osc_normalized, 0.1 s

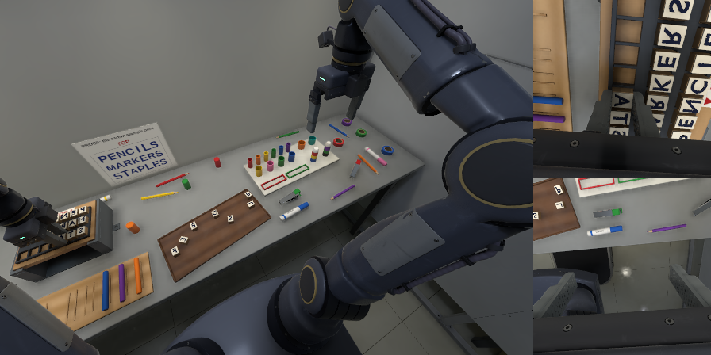R 336 -364 377, 0 0 -100, 0 -100 0, 110. L 519 375 110, 0 0 -100, 100 1 0, 23. Base. Camera 41 -36 648, 58 -30 -76, -46 -89 0

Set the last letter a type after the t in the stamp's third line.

[0.000, 0.000, 0.000, 0.000, 0.000, 0.000, -1.00, 0.000, 0.000, 0.000, 0.000, 0.000, 0.000, 0.31, 0.000, 0.000, 0.000]
